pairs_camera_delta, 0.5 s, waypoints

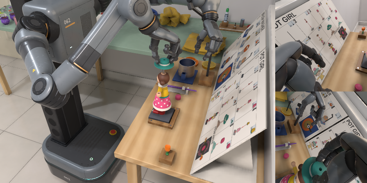R 90 -112 834, 2 80 60, 95 -20 23, 27, tips 17 25 123, 25 68 125, 6 69 125, -14 43 56. L 265 -155 1007, -32 85 43, -44 -53 72, 30, tips 17 -14 124, 26 -78 125, 6 -44 75, -13 -41 66. Base. Camera 680, -3 -80 -60

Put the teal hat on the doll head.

R: position x=+0 y=+4 z=+4 rotation rx=-0.1 ry=+0.6 rz=-0.5 grip=-14 thumb thumb_x=+2 thumb_y=+16 thumb_z=-4 index index_x=-1 index_y=-9 index_z=-2 middle middle_x=+0 middle_y=-7 middle_z=-2 ring ring_x=+0 ring_y=+0 ring_z=+0 | L: position x=+0 y=+0 z=+0 grip=+1 thumb thumb_x=+0 thumb_y=+0 thumb_z=+0 index index_x=+0 index_y=+0 index_z=+0 middle middle_x=+0 middle_y=+0 middle_z=+0 ring ring_x=+0 ring_y=+0 ring_z=+0 | base forward=+0 left=+0 turn_left=+0.0
